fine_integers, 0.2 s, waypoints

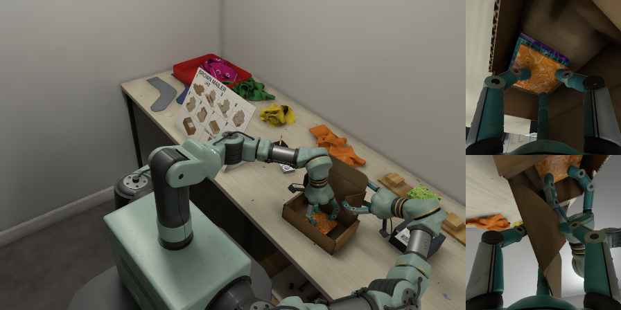R 667 -57 160, 5 88 -48, -63 40 67, 54, tips 0 -32 147, 32 19 147, -31 17 147. L 612 10 49, 10 -20 -97, 48 87 -13, 47, tips 0 31 147, 27 -16 146, -28 -16 146. Base. Camera -175 -395 984, 52 57 -63, 76 -65 3
66653,-5711,15981,-7767,22849,13330,5423,0,-3201,14716,3220,1947,14731,-3144,1694,14692,61151,1040,4904,7298,28913,-2564,4680,0,3096,14673,2714,-1571,14646,-2752,-1606,14631,0,0,0

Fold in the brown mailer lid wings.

66748,-5715,15905,-7759,22850,13315,4070,0,-1984,14716,2734,1663,14890,-2710,1711,14956,61139,1089,4289,7310,28975,-2701,5118,0,3798,14935,2686,-1577,14667,-2796,-1628,14649,4,12,-3
